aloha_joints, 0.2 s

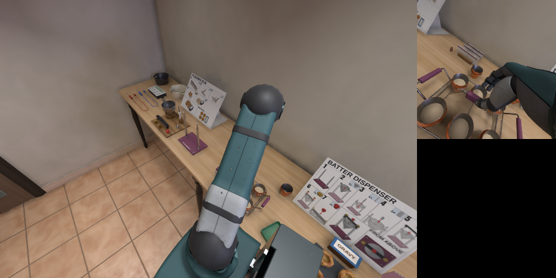R joints 79 42 142 -48 21, 165 -400 149, 24 -11 -96, -10 -99 9, 31, tips 15 23 124, 21 70 126, 4 70 125. Torso joints 841. Base. Head -52 45. Camera -10 109 935, 43 -56 -71, -79 -62 0
[1.377, 0.729, 2.477, -0.835, 0.369, 0.33, 0.015, 0.023, 0.124, 0.021, 0.070, 0.126, 0.004, 0.070, 0.125, 0.841, 0.000, 0.000, 0.000, -0.907, 0.787]

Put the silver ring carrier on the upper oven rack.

[1.380, 0.772, 2.458, -0.859, 0.367, 0.33, 0.015, 0.024, 0.124, 0.021, 0.069, 0.126, 0.004, 0.070, 0.125, 0.841, 0.000, 0.000, 0.001, -0.906, 0.787]
